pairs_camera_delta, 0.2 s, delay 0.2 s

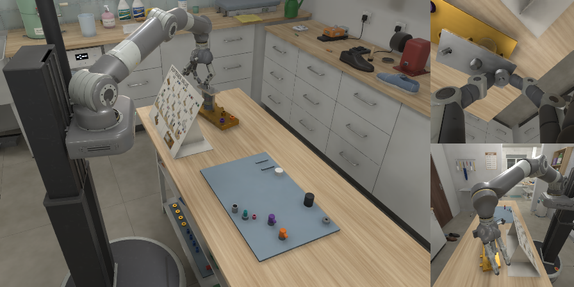R -65 -328 1829, 1 82 57, -88 -27 40, 21, tips 0 -24 175, 30 114 166, 0 20 177, -30 114 165. Base. Camera 936, 0 -82 -57

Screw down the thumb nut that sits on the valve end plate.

position x=+0 y=+0 z=+0 rotation rx=-0.1 ry=+38.1 rz=+26.6 grip=-15 thumb thumb_x=+0 thumb_y=+9 thumb_z=-3 index index_x=+0 index_y=-13 index_z=+8 middle middle_x=+0 middle_y=-13 middle_z=-5 ring ring_x=+0 ring_y=-13 ring_z=+8 | base forward=+0 left=+0 turn_left=+0.0
